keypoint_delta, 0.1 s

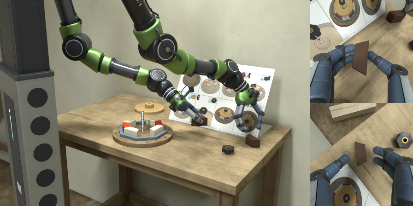R 369 526 1335, 13 88 -45, -93 -5 -37, 47, tips 0 -33 145, 12 31 147, -12 31 147. L 179 527 1422, 73 67 13, 14 4 -99, 21, tips 0 19 144, 12 -20 146, -12 -20 146. Base. Camera 600, 0 31 95, 100 0 0

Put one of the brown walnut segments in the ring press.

R500500500504500502495499498t500500500i500500500m500500500 L448460482499499518502500488t500490496i500508497m500508497 B500500500
